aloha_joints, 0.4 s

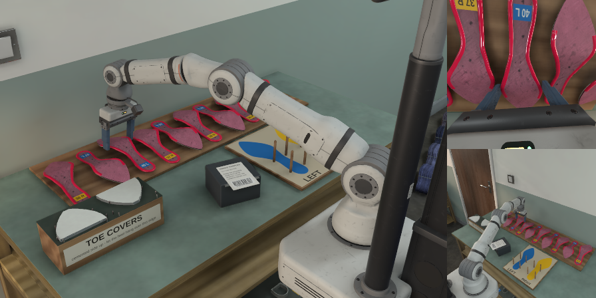R joints -17 63 42 3 70 7, 786 237 52, 8 8 -99, -16 98 7, 84. Torso joints 429. Base. Camera -419 921 833, 63 -59 -51, -68 -73 1
[-0.300, 1.093, 0.728, 0.056, 1.222, 0.125, 0.76, 0.429, 0.000, 0.000, 0.000]

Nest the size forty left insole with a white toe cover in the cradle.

[-0.360, 0.913, 0.855, 0.032, 1.246, 0.211, 0.75, 0.429, 0.000, 0.000, 0.000]
